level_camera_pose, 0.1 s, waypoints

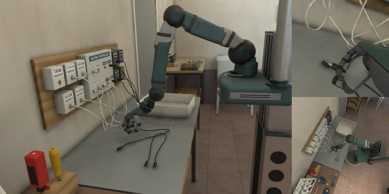R -104 492 1045, -17 91 -38, -84 6 54, 2, tips 18 34 106, 18 57 108, 6 45 63. Base. Camera 566, -2 28 96, 100 5 0
R474623511483591462416506554002t500500500i500500500m500500500 B500500500

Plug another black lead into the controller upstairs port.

R476608534469585457444520580000t500507497i501493497
